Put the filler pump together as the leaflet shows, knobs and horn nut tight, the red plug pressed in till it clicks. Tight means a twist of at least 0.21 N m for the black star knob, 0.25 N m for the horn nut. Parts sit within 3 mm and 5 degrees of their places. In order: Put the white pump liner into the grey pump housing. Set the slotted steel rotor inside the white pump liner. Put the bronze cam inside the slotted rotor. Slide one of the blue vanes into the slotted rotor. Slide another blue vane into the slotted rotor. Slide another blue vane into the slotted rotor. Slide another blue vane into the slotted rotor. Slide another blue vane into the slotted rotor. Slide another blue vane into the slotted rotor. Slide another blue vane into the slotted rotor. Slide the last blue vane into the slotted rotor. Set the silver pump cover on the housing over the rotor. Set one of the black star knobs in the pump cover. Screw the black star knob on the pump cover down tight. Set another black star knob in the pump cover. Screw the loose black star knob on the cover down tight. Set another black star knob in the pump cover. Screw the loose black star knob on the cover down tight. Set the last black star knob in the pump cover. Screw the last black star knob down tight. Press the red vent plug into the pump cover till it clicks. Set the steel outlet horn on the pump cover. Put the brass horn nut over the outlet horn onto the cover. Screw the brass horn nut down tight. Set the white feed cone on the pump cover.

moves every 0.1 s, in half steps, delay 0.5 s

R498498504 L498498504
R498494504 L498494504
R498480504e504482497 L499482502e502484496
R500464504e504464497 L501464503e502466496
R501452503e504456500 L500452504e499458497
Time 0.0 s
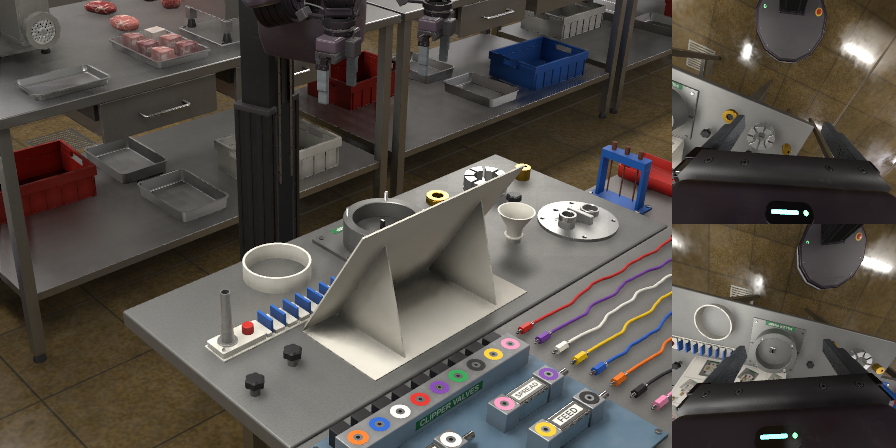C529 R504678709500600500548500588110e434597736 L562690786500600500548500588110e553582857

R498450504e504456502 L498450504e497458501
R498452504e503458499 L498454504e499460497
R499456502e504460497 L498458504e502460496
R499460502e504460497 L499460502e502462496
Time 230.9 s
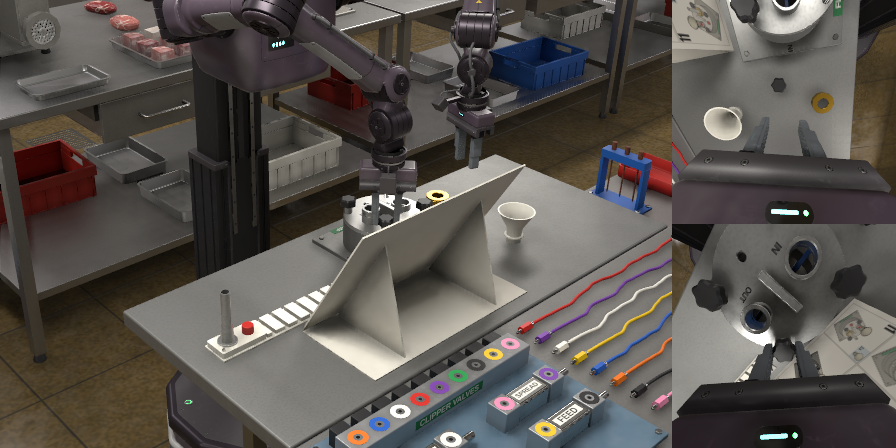C529 R529728660500600500599500484031e475610638 L575717709500600499454501589041e585616776

R496500499500614500500e494528492
R496500499500616500500
R496500499499614499500
R496500499499614499500
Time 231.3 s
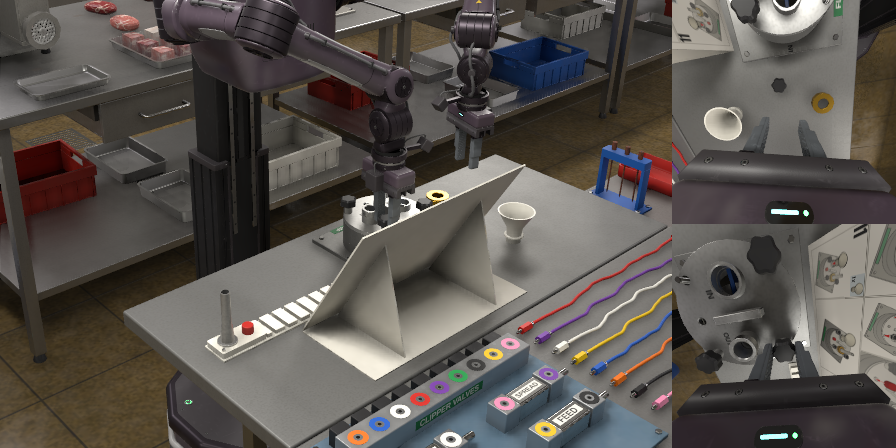C529 R529728660500600500550500414031e472618633 L575717709500600499454501589041e585616776

R496500499500614500500
R496500499500616500500e497528497
R496500499500616500500e500510500
R496500499500614500500e501502501
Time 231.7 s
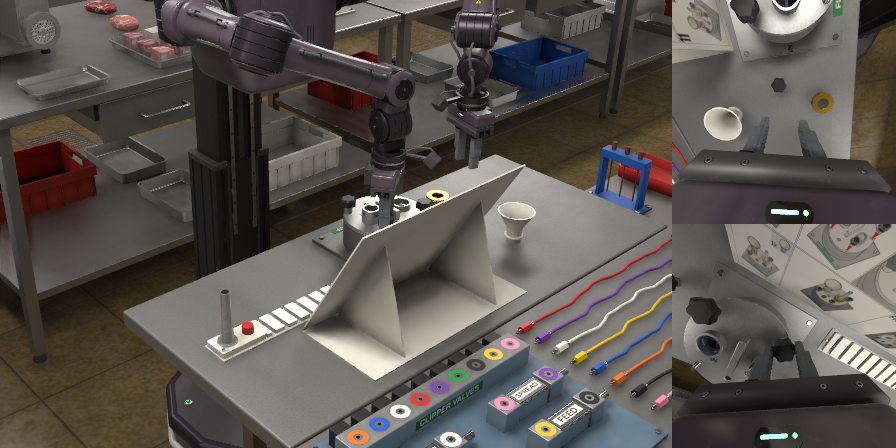C529 R529728660500600500465500406031e470625630 L575717709500600499454501589041e584616776

R496500499499614499500e501500501
R496500499499614499500e501504501
R496500499500616500500e501502501
R497500500499616499500e503496503 Le501502496
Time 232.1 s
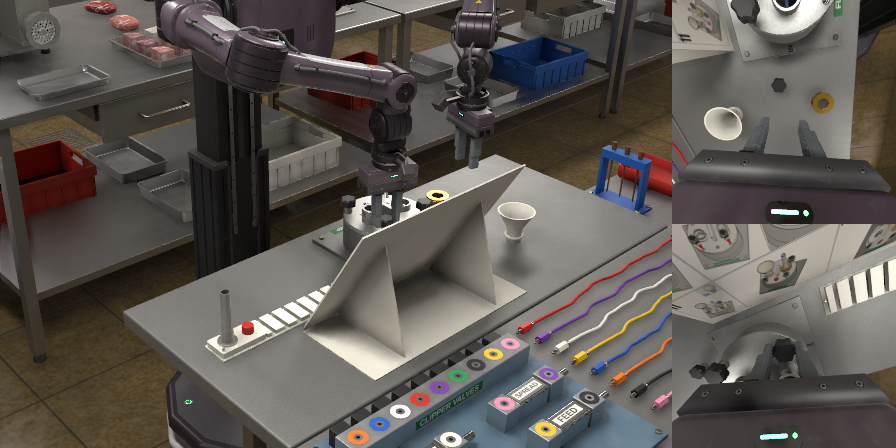C529 R529728660500600500405500468031e468632629 L575717709500600499454501589041e585616776

R496500499499614499500e503496503 Le501504496
R497500500499614499500e503500503
R496500499499616499500e501500501
R496500499499616499500
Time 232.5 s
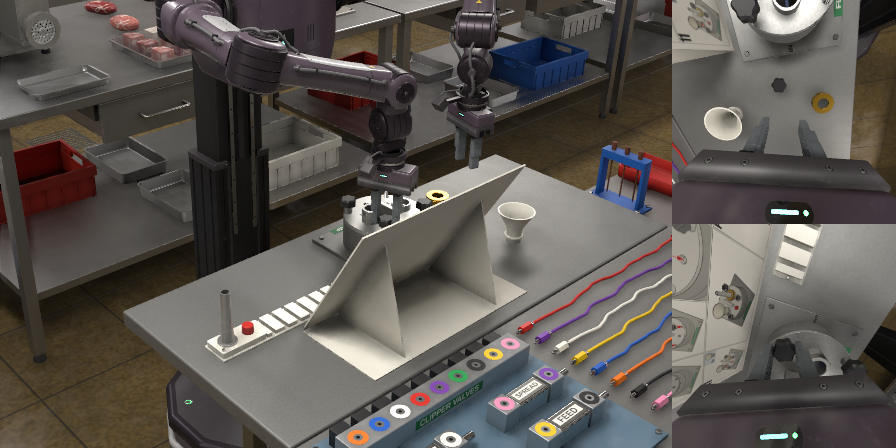C529 R529728660500600500421500562031e468632629 L575717709500600499454501589041e585616776

R499500499500608500500
R499500499500570500500
R500500497499528499500
hold
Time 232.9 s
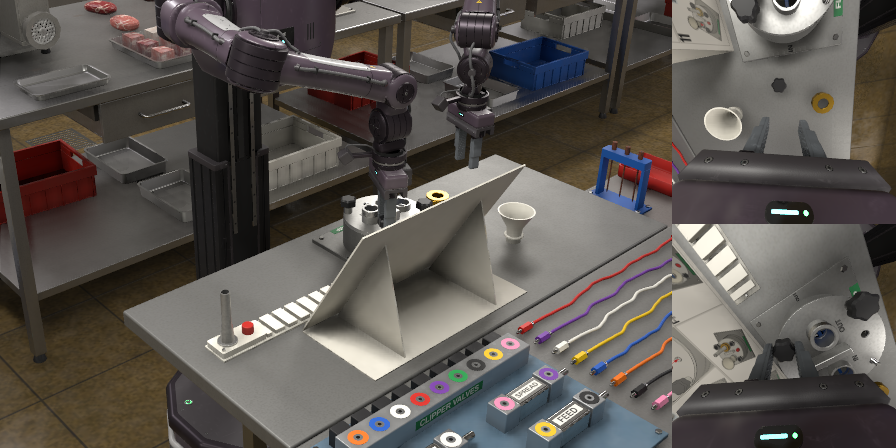C529 R529728660500600500486500599031e468632629 L575717709500600499454501589041e585616776

hold
R499500499500504500511
hold
hold
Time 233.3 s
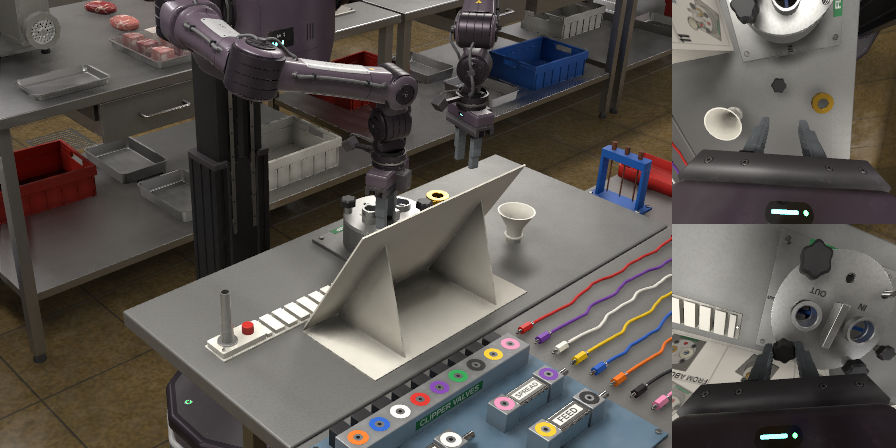C529 R529728660500600500545500589031e467636629 L575717709500600499454501589041e585616776

hold
R497498500
hold
hold
hold
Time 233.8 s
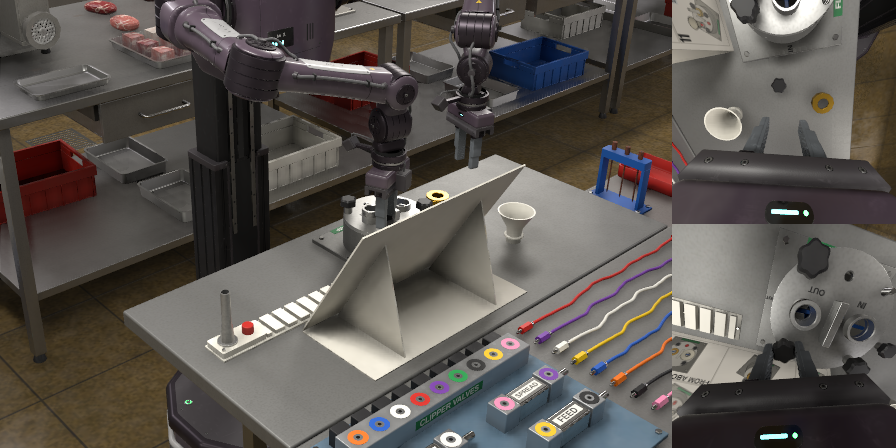C529 R529728660499600500547500588031e467636629 L575717709500600499454501589041e585616776

hold
R497474500e504462501 L496500499500486500500
R496450499501498499494e501434501 L494504498500468500509
R487450491499496499500e491436498 L493510496500446500500e502504483
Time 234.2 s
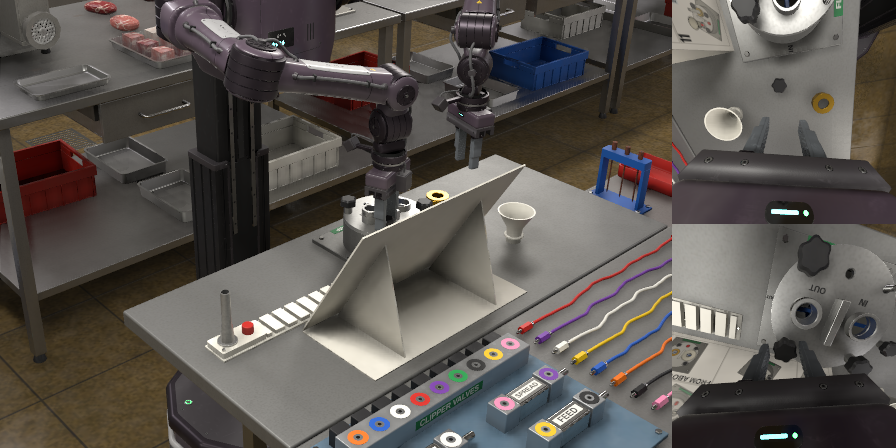C529 R529728660499600500548501588042e467636629 L575717709500600499454501589041e585616776

R472466478500492500500e478450491 L491512495500424500500
R452488455500486500500e453466477 L491514492500412500500
R432508432500480500500 L491518492500408500500
R416516414500474500500 L491514489500408500500
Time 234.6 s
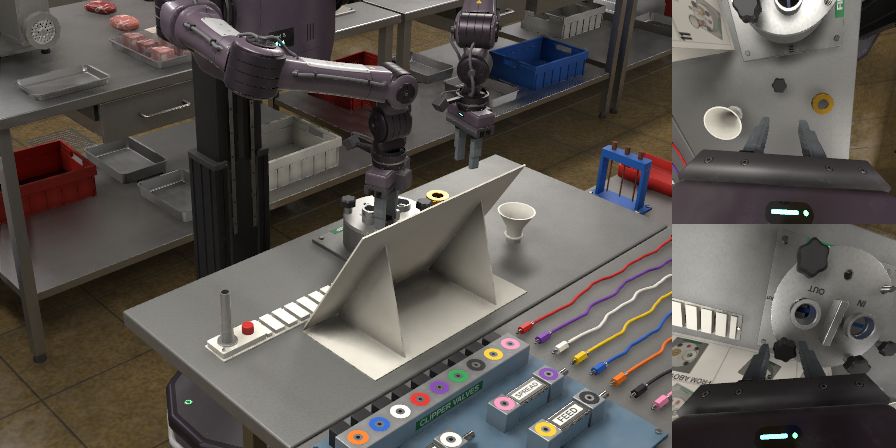C529 R529726660500600500548500588042e467632629 L575717709500600499450501587041e585616776

R405520405500472500500 L490516494500408500500
R401522404500470500500 L490516494500406500500
R401522404500470500500 L491516495500406500500e503514487
R404522404500470500500 L491516495500406500500e502512480
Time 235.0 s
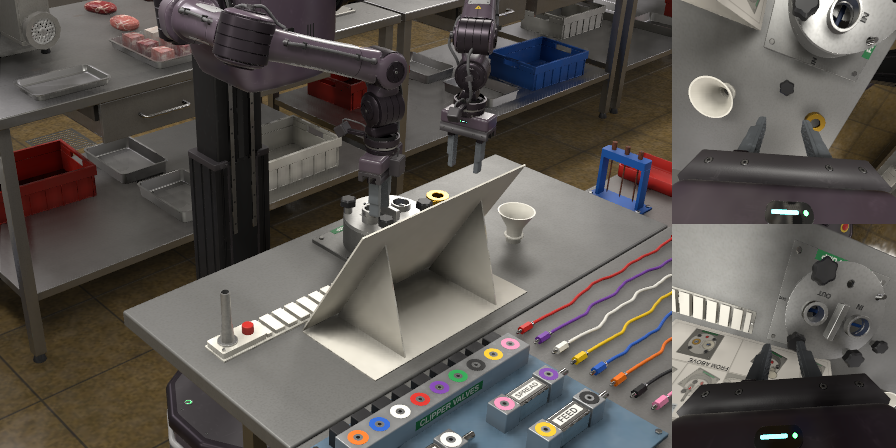C529 R523719654500600499542501591036e461621626 L574720708500600500413500549050e585618773

R402524402499470501500 L493516493500406500500
R402524402499468501500 L493516493500406500500
R405522405500470500500e423528509 L493516493500406500500
R413522415500472500500e438530509 L493516493500408500500e502516489
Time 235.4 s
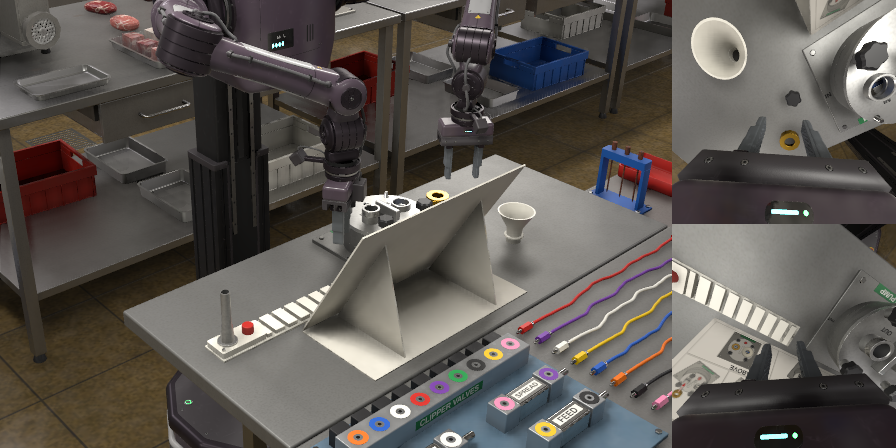C529 R503723634501600500522500598036e438621618 L572724706500600500402500479050e586623771

R425522428499476501500e458524508 L493516496499408499500e502514486
R450520448497484500500e479522506 L494516495499406499500e503516484
R469520472497490500500 L494518495500406500500e500518484
R487512488 L494516495500410500500
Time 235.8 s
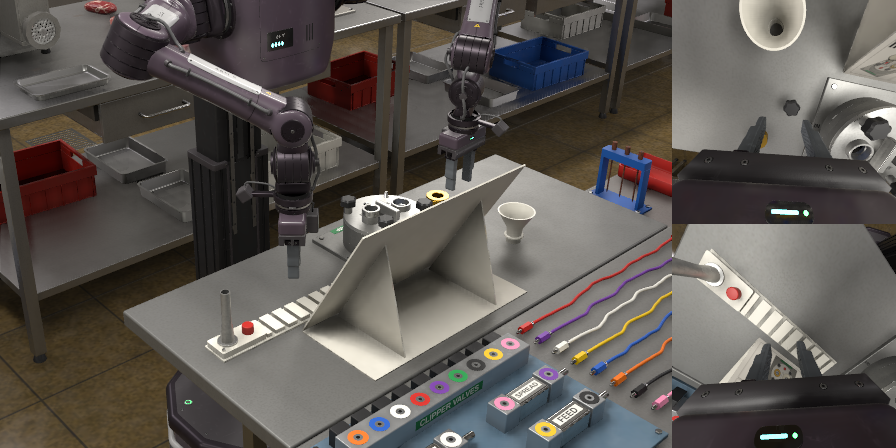C529 R482729612500600500498500600036e417622618 L571728704500600500440500420050e586626769

R499508499 L494518498499418501500
L496516499499438501500
R500498503500500500500 L497514500500460500500
L497510500500480500500
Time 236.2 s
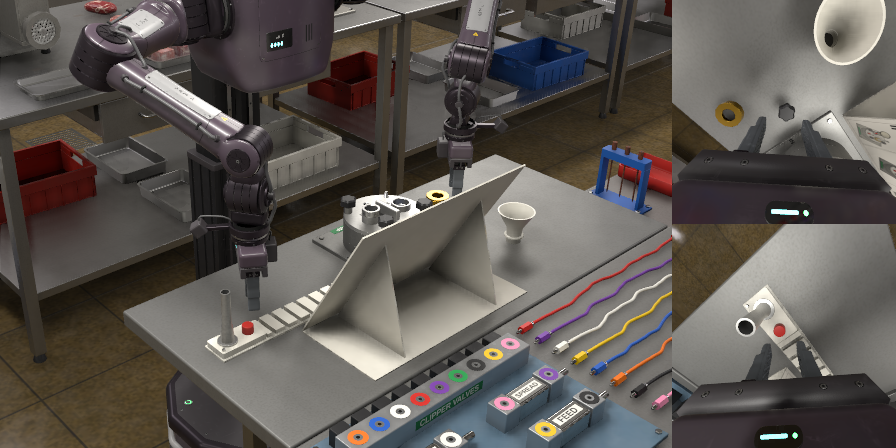C529 R466734596500600500481500598036e405628620 L569732702500600500508500400050e587630767

L499506501
hold
hold
hold
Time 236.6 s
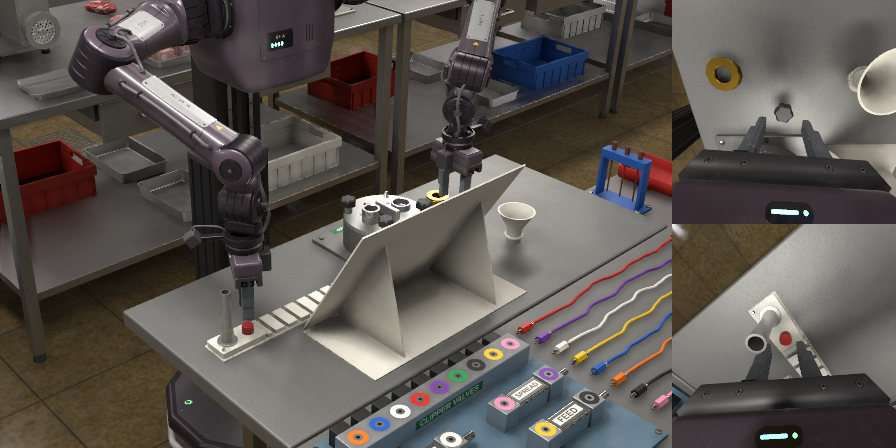C529 R464737594500600500479500598036e405629620 L568736701500600500563500423050e586635766

hold
hold
R502498504 L502500504
R503498505
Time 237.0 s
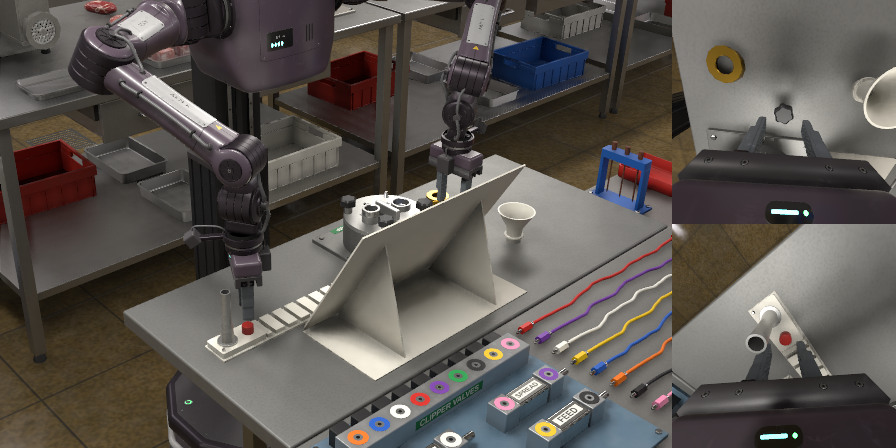C529 R464736594500600500479500598036e405629620 L568738701500600500570500429050e586636765

hold
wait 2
L499516504
L500534506
L502540504
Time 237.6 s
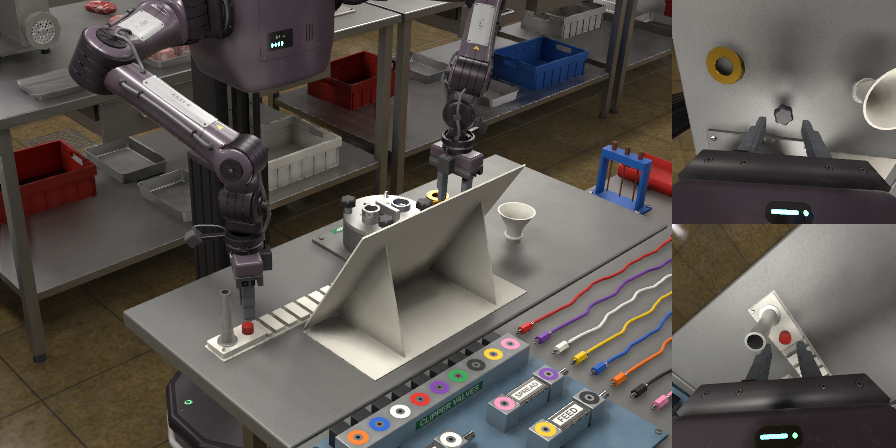C529 R465736594500600500479500598036e405629620 L568738701500600500570500429050e586636765

L500536503
L499522501
hold
hold
